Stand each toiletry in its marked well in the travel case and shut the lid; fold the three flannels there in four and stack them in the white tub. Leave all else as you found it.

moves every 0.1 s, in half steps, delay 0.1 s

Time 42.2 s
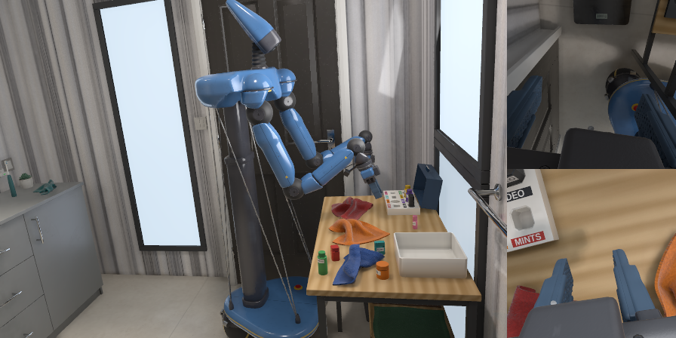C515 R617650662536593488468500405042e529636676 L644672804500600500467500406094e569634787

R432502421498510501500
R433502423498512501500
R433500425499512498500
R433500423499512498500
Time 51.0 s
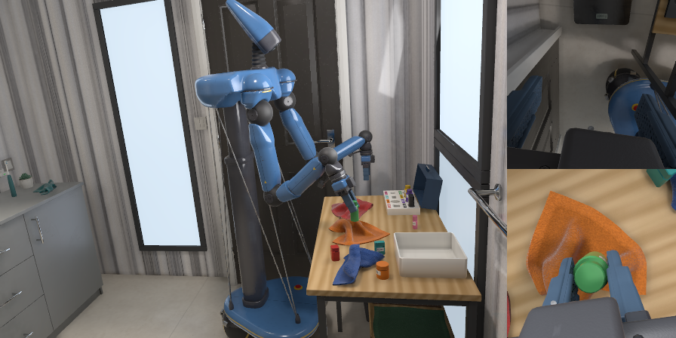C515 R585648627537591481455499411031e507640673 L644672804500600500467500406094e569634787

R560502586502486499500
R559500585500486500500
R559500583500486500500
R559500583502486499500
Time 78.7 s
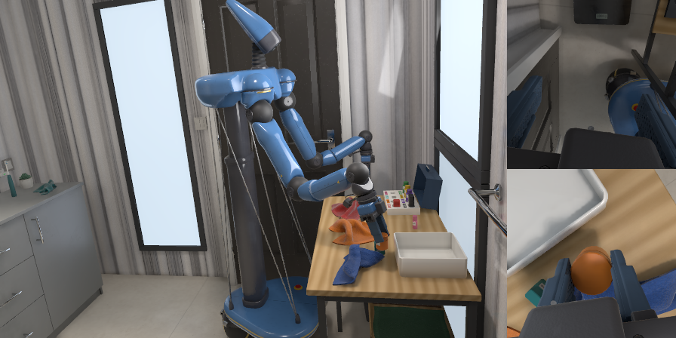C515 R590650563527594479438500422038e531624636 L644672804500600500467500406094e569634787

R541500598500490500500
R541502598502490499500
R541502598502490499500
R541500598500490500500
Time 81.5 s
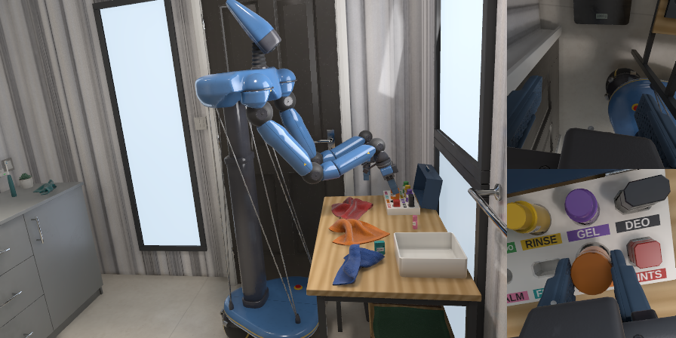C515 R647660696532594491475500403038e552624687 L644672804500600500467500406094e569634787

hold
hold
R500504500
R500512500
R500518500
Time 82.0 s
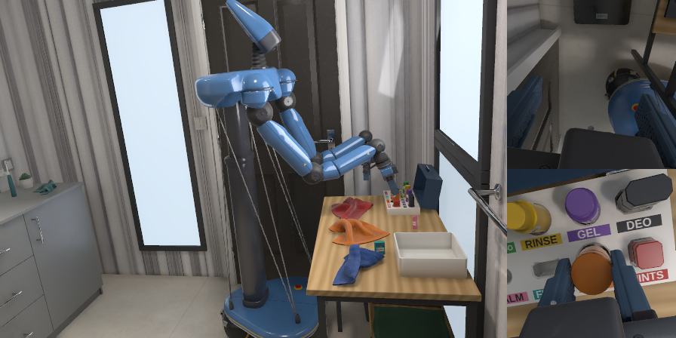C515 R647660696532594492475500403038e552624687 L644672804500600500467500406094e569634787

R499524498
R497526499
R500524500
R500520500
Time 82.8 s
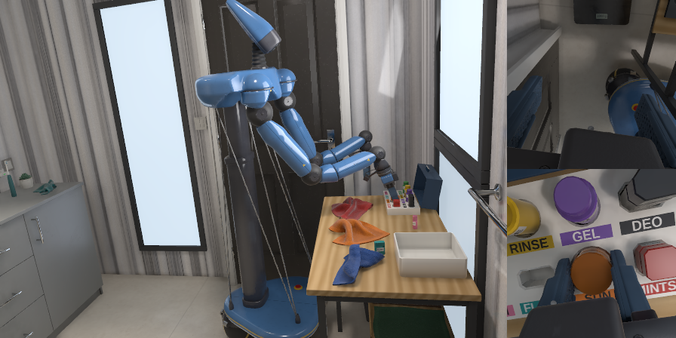C515 R647669696532594492475500403038e550625687 L644672804500600500467500406094e569634787

hold
R500498500500500500511
hold
hold
hold
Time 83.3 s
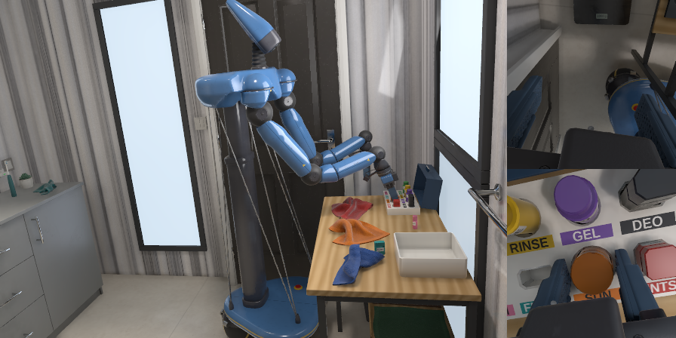C515 R647669696532594492475500403049e550625687 L644672804500600500467500406094e569634787

hold
hold
R498486501
R496470500
R489454489
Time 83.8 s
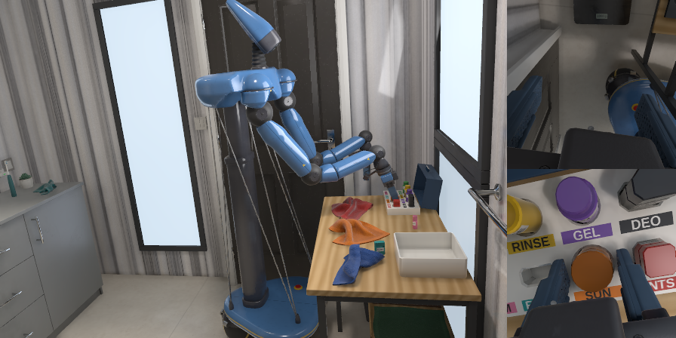C515 R647667696532594492475500403049e550625687 L644672804500600500467500406094e569634787

R480448475
R467458452500502500500
R460474432500508500500
R457488420500518500500
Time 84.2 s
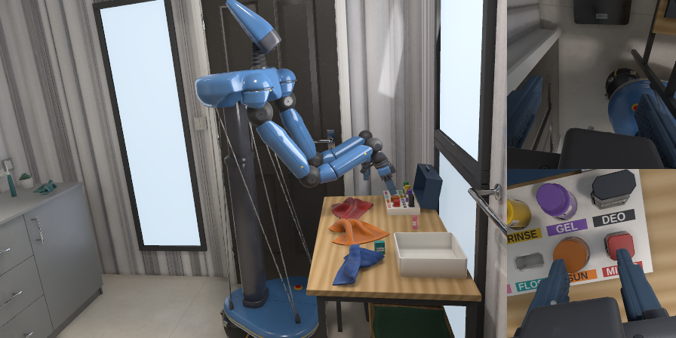C515 R642657688533594491474500404049e548627685 L644672804500600500467500406094e569634787

R458496415500526500500
R460500415500532500500
R462500416498534501500
R462502416498534501500
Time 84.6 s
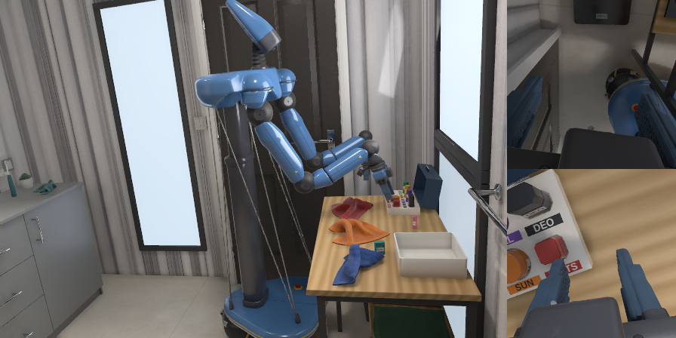C515 R632656669530594485454500411049e541631679 L644672804500600500467500406094e569634787

R462502416498536501500
R460502415498536501500
R460500417499534498500
R460500417499534498500
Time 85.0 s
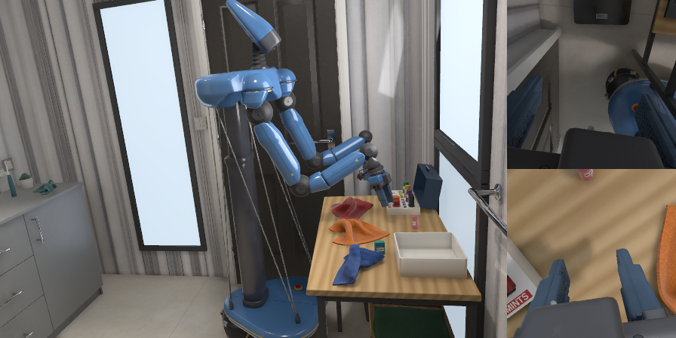C515 R624656650525594477432500427049e537633674 L644672804500600500467500406094e569634787

R460500417498536501500
R460500417498536501500
R460502417500534500500
R458502417500534500500
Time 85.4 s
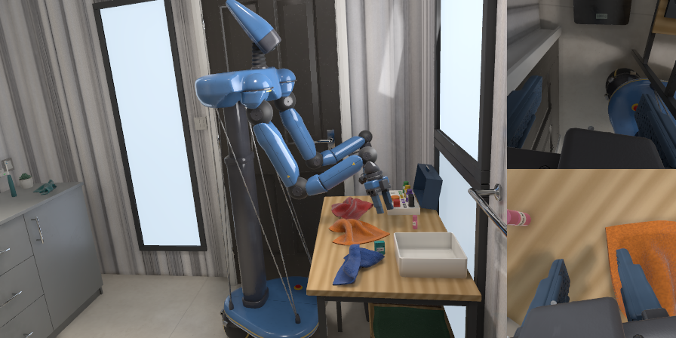C515 R614657632518594470415500448049e534634669 L644672804500600500467500406094e569634787

R458500417498534501500
R460500417498536501500
R461500418498536501500
R459502419500534500500
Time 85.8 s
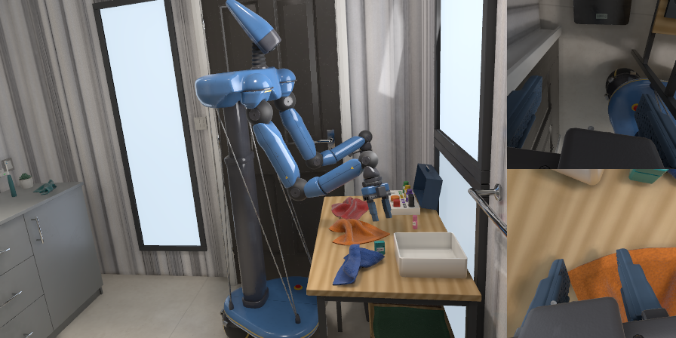C515 R605657613509594466404500473049e533633664 L644672804500600500467500406094e569634787

R459504419500532500500
R462506416500530500500
R467510418500528500500
R476514434500520500500
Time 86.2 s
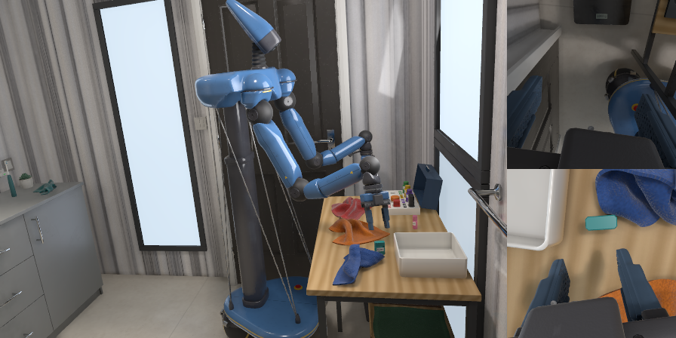C515 R597658594501594466400500497049e533632657 L644672804500600500467500406094e569634787

R486510456500512500500
R492504479500506500500
R498500494500502500500
hold
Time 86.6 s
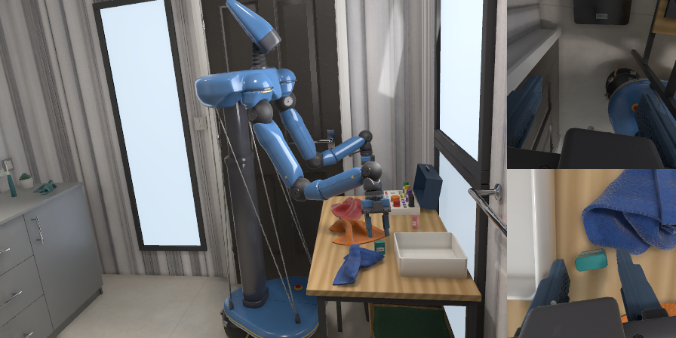C515 R594660586498594466400500505049e534630652 L644672804500600500467500406094e569634787

hold
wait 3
R503498501
hold
hold
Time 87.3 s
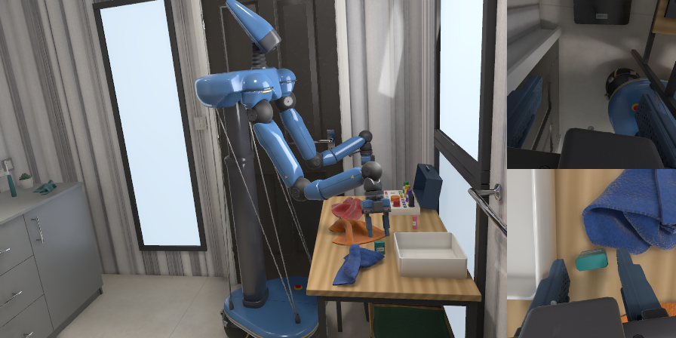C515 R594660586498594466400500505049e534630652 L644672804500600500467500406094e569634787

hold
R498508501
R498520501
R499532498
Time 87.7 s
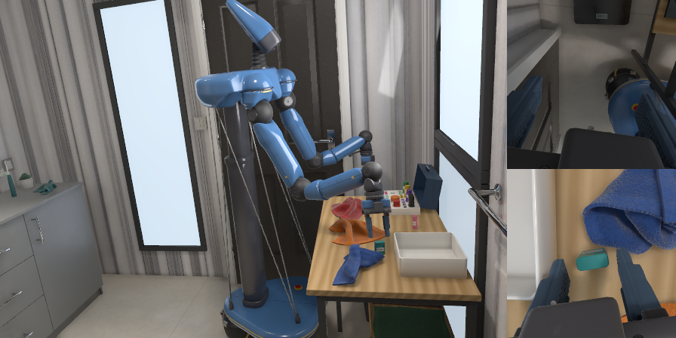C515 R594662586498594466400500505049e534630652 L644672804500600500467500406094e569634787

R499538498
R500532500
R500522500
R500512500
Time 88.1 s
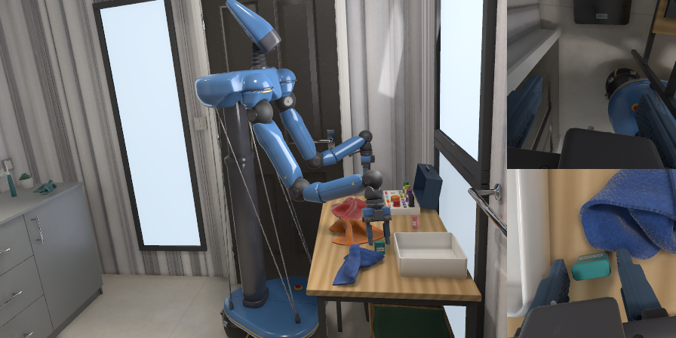C515 R594669586498594466400500505049e533631653 L644672804500600500467500406094e569634787

hold
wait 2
R498498501500500500497
hold
hold
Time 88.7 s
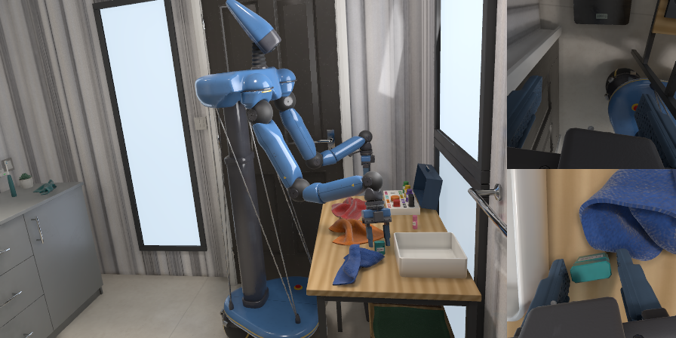C515 R594670586498594466400500505049e533631653 L644672804500600500467500406094e569634787

R500500500500500500497
hold
R500500500500500500497
hold
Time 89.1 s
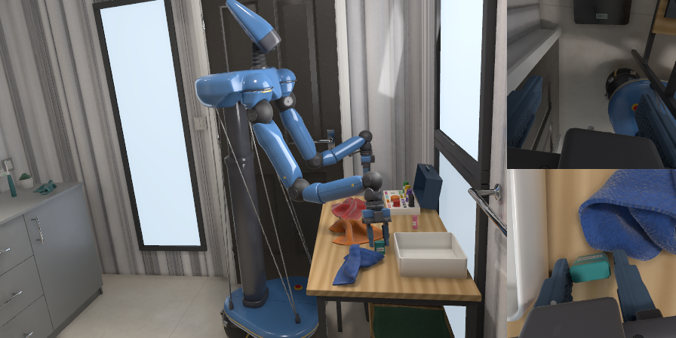C515 R594670586498594466400500505043e533631653 L644672804500600500467500406094e569634787

R500498500500500500497
hold
R500498500500500500497
R500500500
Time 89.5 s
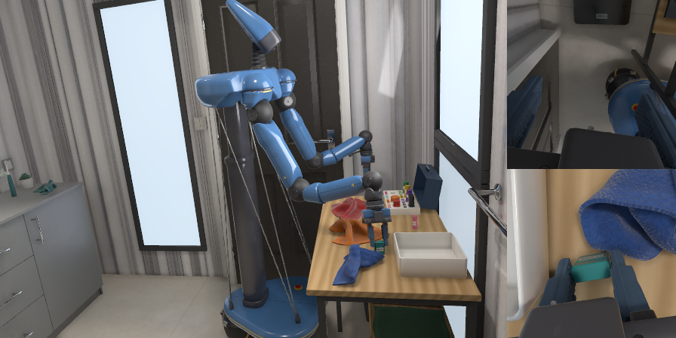C515 R594670586498594466400500505037e533631653 L644672804500600500467500406094e569634787

R500500500500500500497
hold
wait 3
R499488503
R500474504
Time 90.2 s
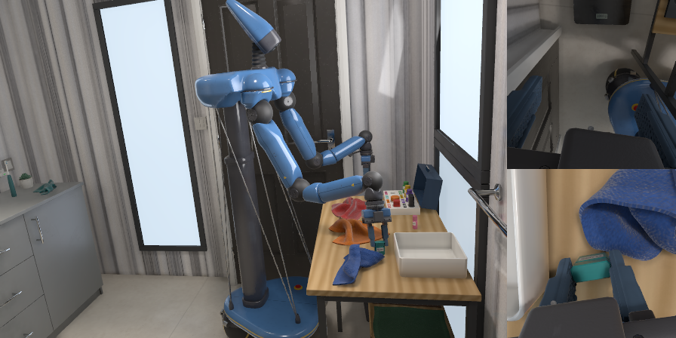C515 R594670586498594466400500505035e533631653 L644672804500600500467500406094e569634787

R505458513500496500500
R507446525500492500500
R515444546500486500500
R522452564500478500500
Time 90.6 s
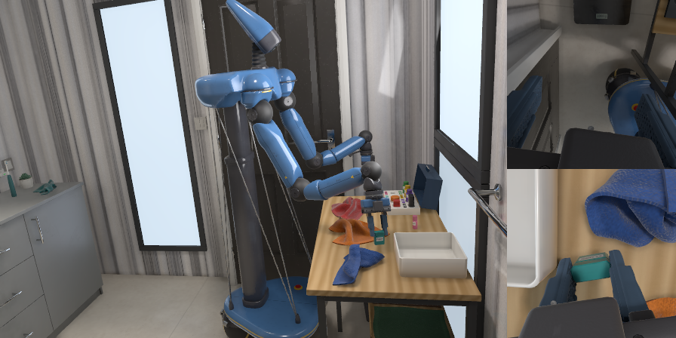C515 R595660590500594466400500501035e534631654 L644672804500600500467500406094e569634787

R528466575500472500500
R534480579500470500500
R538490580500468500500
R541496581500468500500
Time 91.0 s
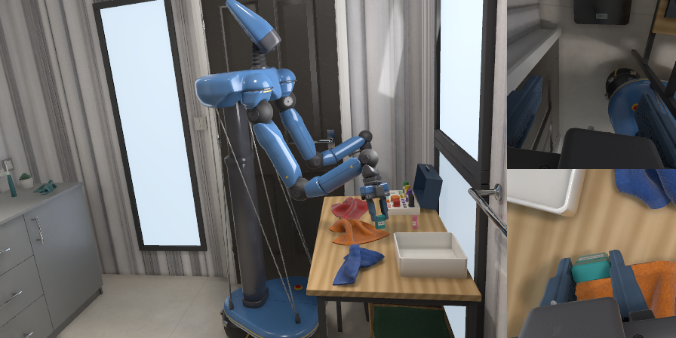C515 R602653607507594466402500479035e534632660 L644672804500600500467500406094e569634787

R541496581502468499500
R539496582503466501500
R539496582500466500500
R539496582500468500500
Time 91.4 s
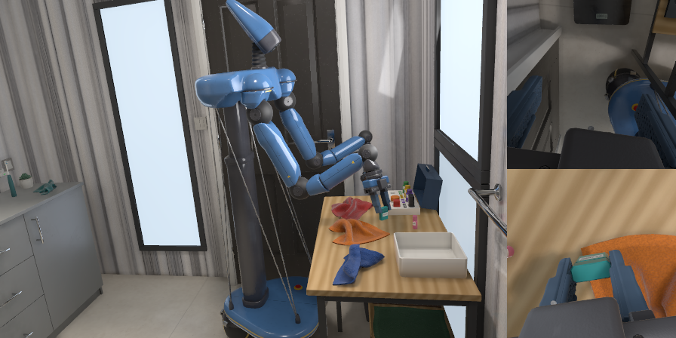C515 R611652626515594470411500455035e535633666 L644672804500600500467500406094e569634787

R540496583500468500500
R540496583502466499500
R539496582502466499500
R539496582500466500500
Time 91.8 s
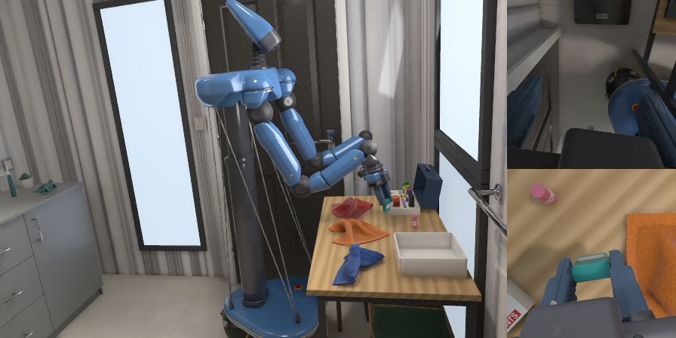C515 R620651644522594475425500434035e537633671 L644672804500600500467500406094e569634787

R539496582500468500500
R540496583502468499500
R540496583502466499500
R540494583500466500500
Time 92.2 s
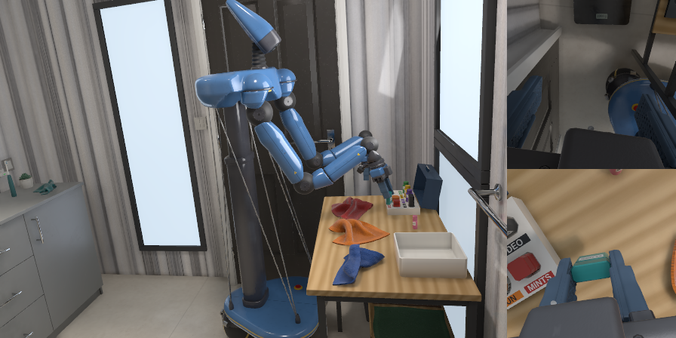C515 R629651663528594481445500417035e541631676 L644672804500600500467500406094e569634787

R537496582500468500500
R537496582502472499500
R537498587502478499500
R537500587500482500500
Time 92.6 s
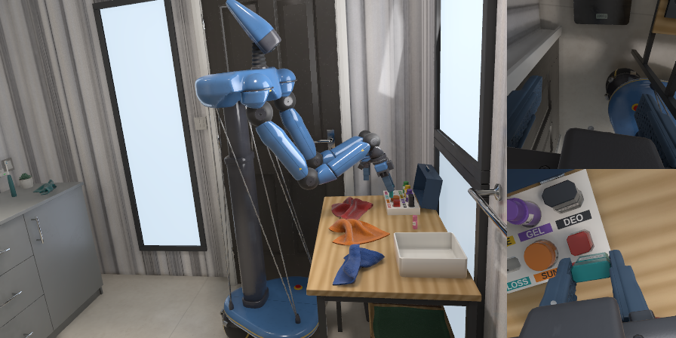C515 R638650681531594488465500406035e546628681 L644672804500600500467500406094e569634787

R537504587500486500500
R535506583500490500500
R532514574502494499500
R530522563501496497500
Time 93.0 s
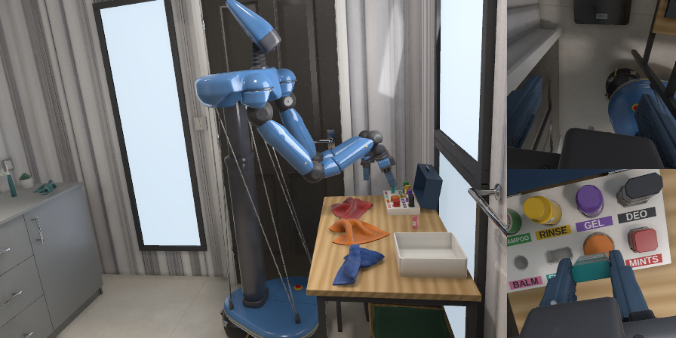C515 R647651700532594491474499403035e553623689 L644672804500600500467500406094e569634787

R522528547
R514532531
R508526516
R504518505
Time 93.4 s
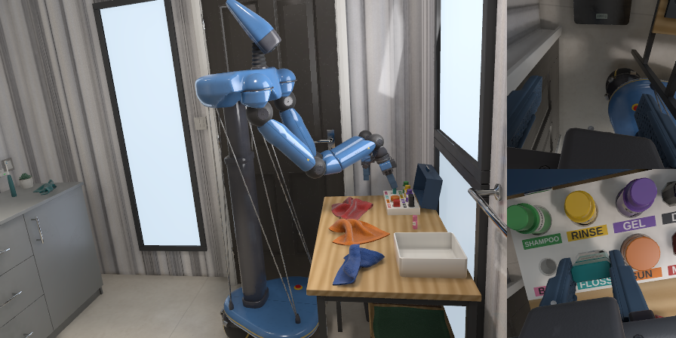C515 R651658710533594491476500403035e556620694 L644672804500600500467500406094e569634787

R500510500
hold
hold
hold
R497502499
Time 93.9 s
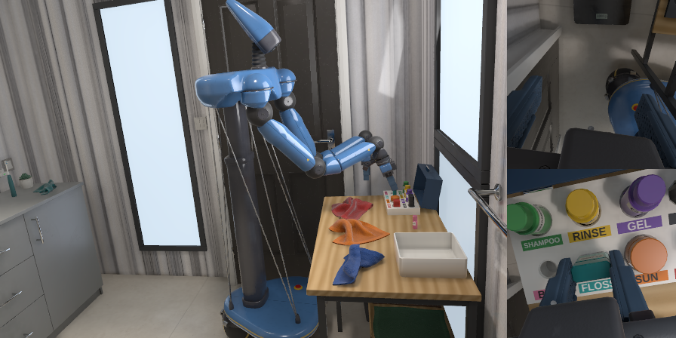C515 R651660710533594492476500403035e556620694 L644672804500600500467500406094e569634787

R497506499
R496512500
R496518500
R498526501
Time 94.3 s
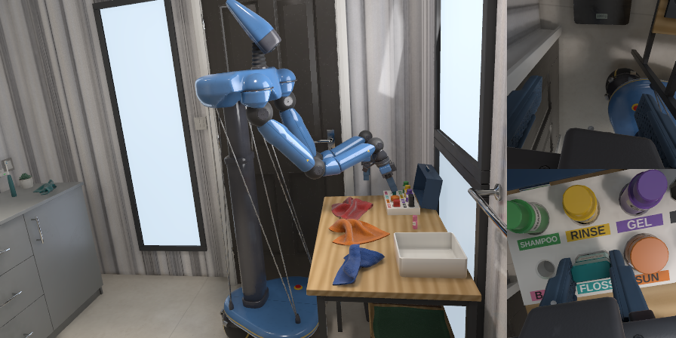C515 R651662710533594492476500403035e555620694 L644672804500600500467500406094e569634787

R500528500
R500524500
R500518500
R498508501
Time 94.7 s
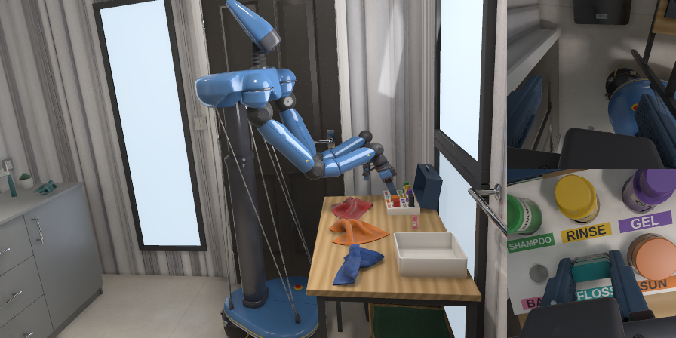C515 R651668710533594492475500403035e555621694 L644672804500600500467500406094e569634787

R498502501
hold
hold
R500500500500500500511
hold
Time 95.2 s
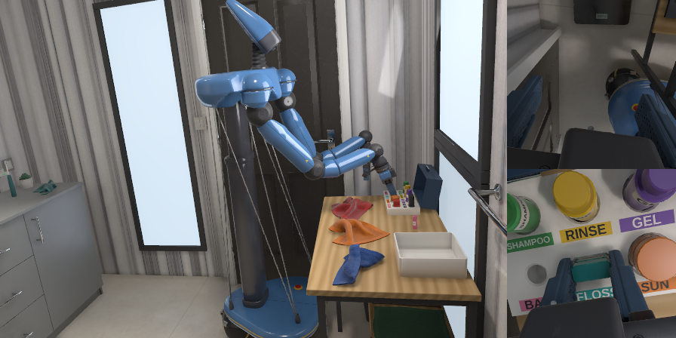C515 R650669710533594492476500403035e554621694 L644672804500600500467500406094e569634787

hold
hold
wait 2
R498484501
R497470499
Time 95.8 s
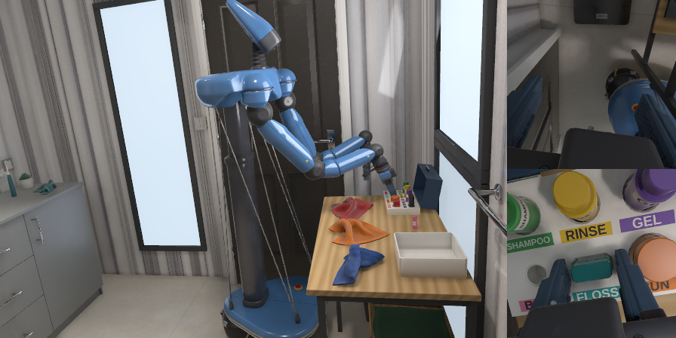C515 R650669710533594492476500403046e554621694 L644672804500600500467500406094e569634787

R495454491
R490446480
R485452454
R480466430
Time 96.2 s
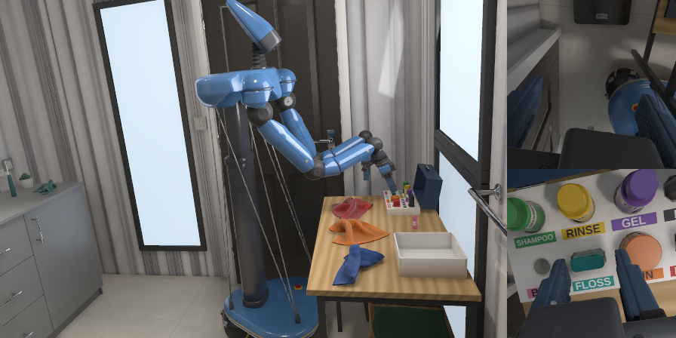C515 R649659708533594492476500403046e554621693 L644672804500600500467500406094e569634787

R482480417
R484492410
R487498407
R488500406501500502497
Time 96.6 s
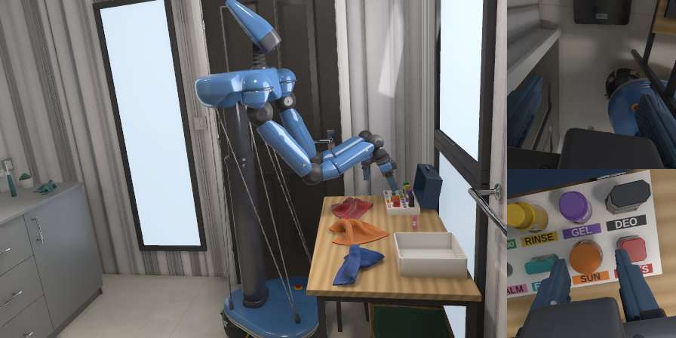C515 R645654690533594492476500403046e551625685 L644672804500600500467500406094e569634787

R491500407
R494504408498502501500
R501506406497506499500
R507508405500508500497
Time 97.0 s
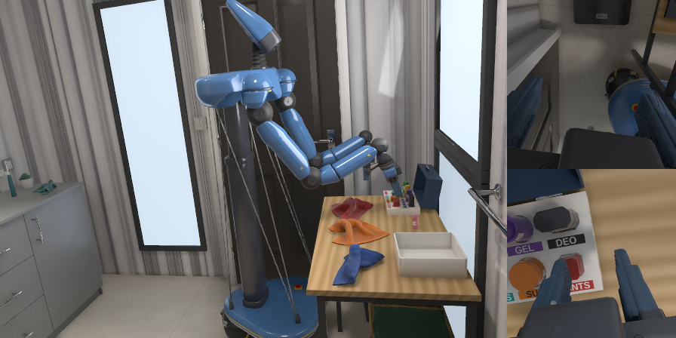C515 R643655670532594492475500403043e549626677 L644672804500600500467500406094e569634787

R510508407500510500500
R512510406500510500500
R509512409
R505514415497504499500
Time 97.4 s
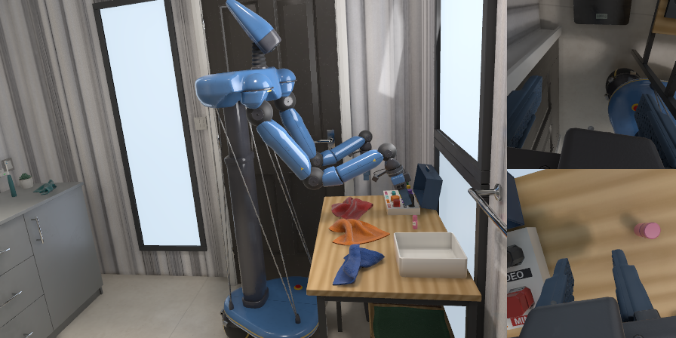C515 R645657648532594490469500405040e551624669 L644672804500600500467500406094e569634787

R501512434497504499500
R498508454500502500500
R498504477
hold
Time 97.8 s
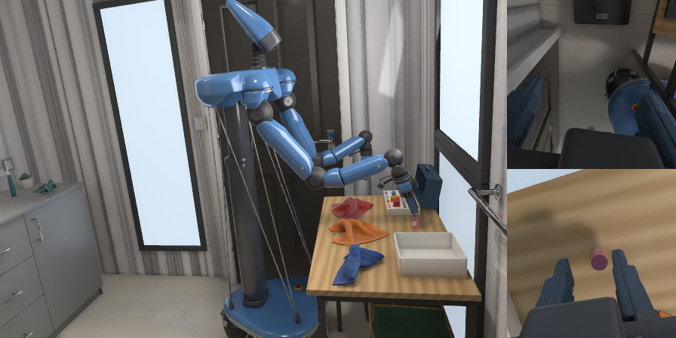C515 R645660633532594489467500406040e552622662 L644672804500600500467500406094e569634787

hold
hold
hold
R500508500
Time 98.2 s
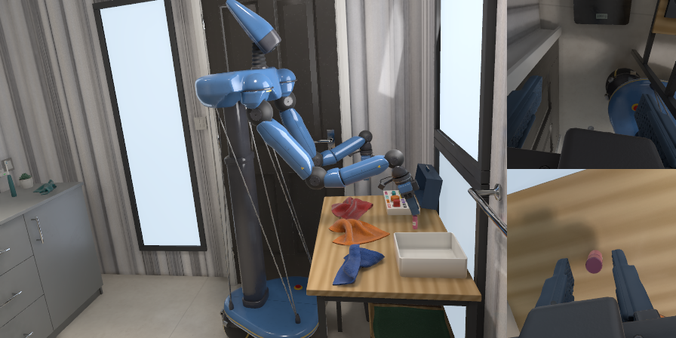C515 R645660633532594489467500406040e552622662 L644672804500600500467500406094e569634787

R500518500
R500530500
R500538500
R498534501
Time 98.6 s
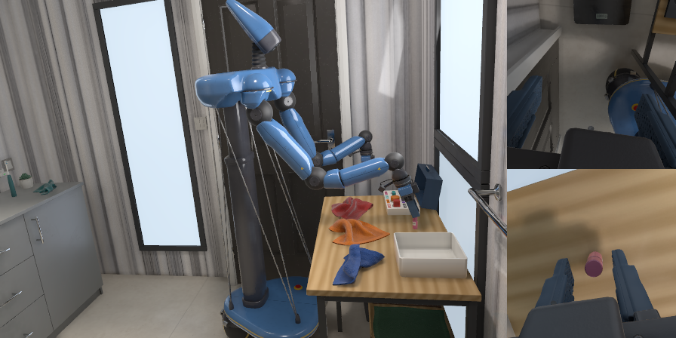C515 R646664633532594489467500406040e552623662 L644672804500600500467500406094e569634787

R498522501
R500510500
hold
hold
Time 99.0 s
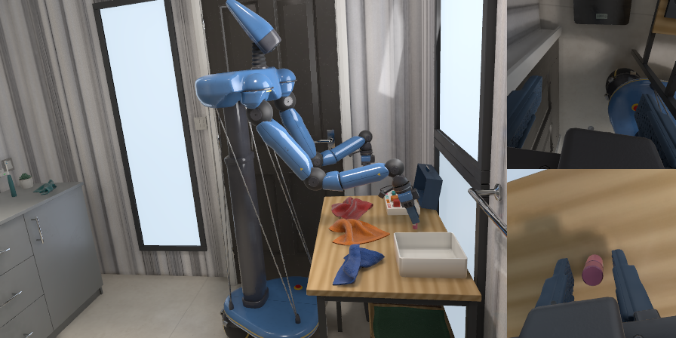C515 R646669633532594489466500406040e551623663 L644672804500600500467500406094e569634787

R500500500500500500497
hold
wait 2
R497498499500500500497
hold
